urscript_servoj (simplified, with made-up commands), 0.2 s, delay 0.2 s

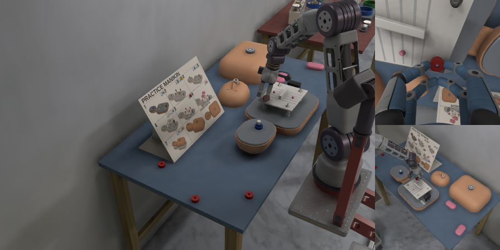R joints 34 14 119 13 40 -148, 727 -235 122, 19 5 -98, -26 97 0, 24, tips 19 -20 146, 18 19 146, -18 6 141, -18 -6 141. Torso joints 311. Base. Camera 129 1196 1108, 47 -65 -60, -83 -55 -5
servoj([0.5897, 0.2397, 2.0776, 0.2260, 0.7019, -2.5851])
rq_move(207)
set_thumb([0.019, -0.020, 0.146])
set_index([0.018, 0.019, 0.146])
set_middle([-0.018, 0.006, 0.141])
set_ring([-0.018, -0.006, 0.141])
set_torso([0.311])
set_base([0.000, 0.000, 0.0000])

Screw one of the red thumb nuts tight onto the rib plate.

servoj([0.5385, 0.2171, 2.1128, 0.0059, 0.6031, -1.5967])
rq_move(239)
set_thumb([0.019, 0.003, 0.136])
set_index([0.018, -0.013, 0.131])
set_middle([-0.018, -0.010, 0.132])
set_ring([-0.018, 0.011, 0.132])
set_base([0.000, 0.000, 0.0001])
